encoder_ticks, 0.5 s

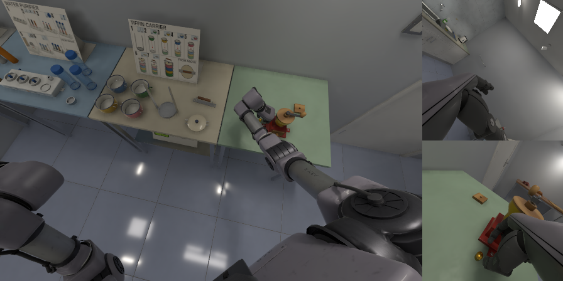R joints 25 16 47 -18 -90 128, 444 -530 61, 8 -5 -100, -67 -75 -2, 15, tips 15 25 124, 22 67 126, 5 43 75, -11 40 66, -27 37 60. L joints 25 16 128 138 79 -55, 586 379 592, 97 21 9, 20 -98 9, 96, tips 15 12 123, 26 -105 124, 5 -106 125, -16 -106 122, -40 -102 103. Torso joints 656. Base. Camera 207 -30 893, 31 -19 -93, -54 -84 0
2331,2226,2583,1843,1028,3499,15,15,25,124,22,67,126,5,43,75,-11,40,66,-27,37,60,2336,2229,3505,3623,2946,1420,96,15,12,123,26,-105,124,5,-106,125,-16,-106,122,-40,-102,103,656,0,0,2048

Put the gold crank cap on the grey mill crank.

2401,2212,2376,1814,1159,3545,16,15,24,124,22,67,126,5,43,75,-11,40,67,-27,37,60,2336,2230,3505,3623,2947,1420,96,15,12,123,26,-105,124,5,-106,125,-16,-106,122,-40,-102,103,656,0,0,2048
